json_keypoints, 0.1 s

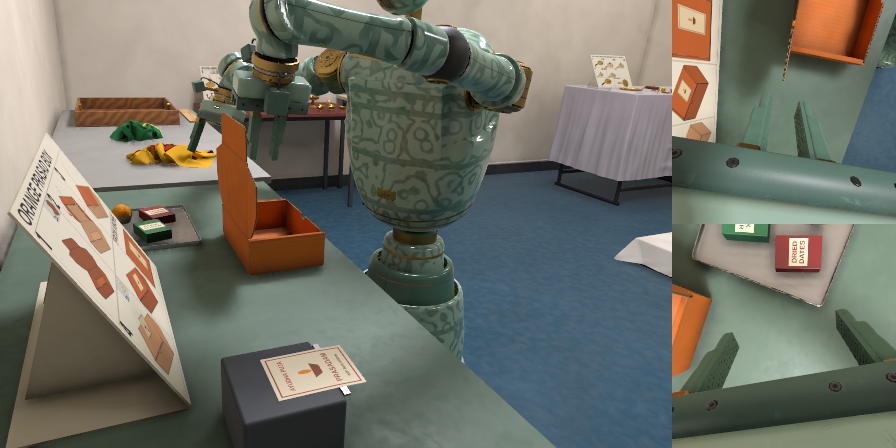R 473 -313 155, 45 1 -89, 15 -99 6, 101. L 658 107 252, -3 -23 -97, -89 45 -8, 24. Base. Camera 1199 737 428, -71 -62 -34, -67 74 4
{"right": {"points": [419.4, -314.2, 262.3, 464.3, -253.3, 151.3, 482.0, -372.8, 158.8]}, "left": {"points": [661.7, 134.1, 368.8, 638.3, 116.5, 250.4, 677.7, 96.7, 253.8]}, "base": [0.0, 0.0, 0.000]}

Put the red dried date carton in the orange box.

{"right": {"points": [452.2, -328.4, 254.1, 493.9, -260.6, 145.8, 507.7, -380.8, 143.5]}, "left": {"points": [661.7, 134.0, 368.8, 638.3, 116.4, 250.4, 677.7, 96.5, 253.8]}, "base": [0.0, -0.2, 0.000]}
